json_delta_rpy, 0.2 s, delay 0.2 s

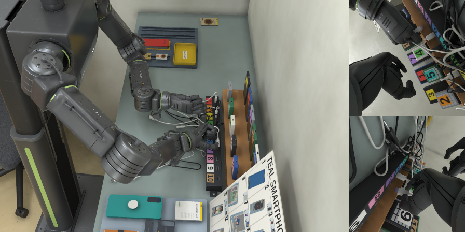R 548 -64 71, 93 5 -36, -5 100 0, 4, tips 15 27 90, 16 50 92, 6 38 55, -8 36 49, -18 34 44. L 484 46 139, 79 60 -14, -61 77 -18, 13, tips 14 -22 90, 14 -57 91, 5 -36 62, -8 -34 56, -18 -33 50. Base. Camera 492 -991 1109, -7 70 -71, 99 11 0

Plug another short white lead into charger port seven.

{"right": {"position": {"x": 0.2, "y": 0.5, "z": -2.6}, "rotation": {"roll": 1.2, "pitch": 2.8, "yaw": 0.0}, "grip": 0.00}}
